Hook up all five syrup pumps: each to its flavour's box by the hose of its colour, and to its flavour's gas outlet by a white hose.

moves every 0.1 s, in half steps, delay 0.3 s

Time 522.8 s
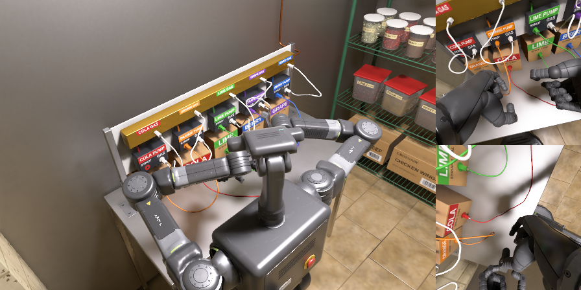C540 R515718477414545477539588527018t517524606i517570607m507543574r490540566l479539559e621691477 L504722462524594522576496435018t517476606i517430608m506456574r490460566l479461560e436678411

R511448510528472503500
R511452510528472503500
R511456510528472503500
R509460509528474503500
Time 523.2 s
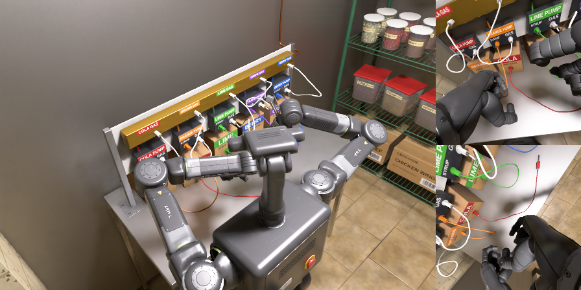C540 R520704478417548470530582549018t517524606i517570607m507543574r490540566l479539559e623690475 L506724465518595524580500440018t517476606i517430608m506456574r490460566l479461560e443670413

R507460508529472504500
R506460510529472504500
R506462510528474503500
R504466509528474503500
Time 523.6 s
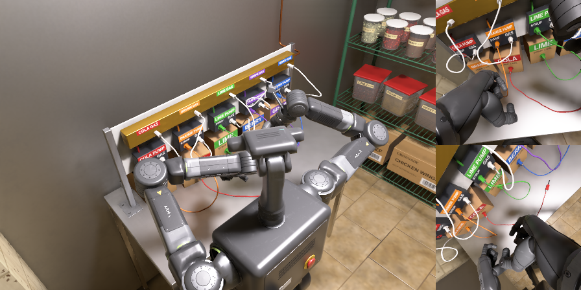C540 R523695480423553464516570569018t517524606i517570607m507543574r490540566l479539559e624689474 L506724465518595524580500440018t517476606i517430608m506456574r490460566l479461560e443670413

R503466508529472504500
R503466508529472504500
R504468509528474503500
R503470508528474503500
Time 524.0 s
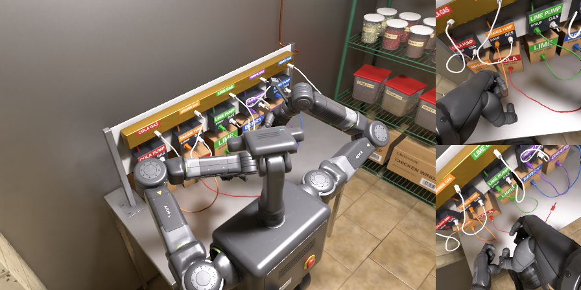C540 R525687482429559461499555584018t517524606i517570607m507543574r490540566l479539559e624689474 L506724465518595524580500440018t517476606i517430608m506456574r490460566l479461560e443670413

R503470508528472503500
R501470507528472503500
R501472507528472503500
R501474507529474504500
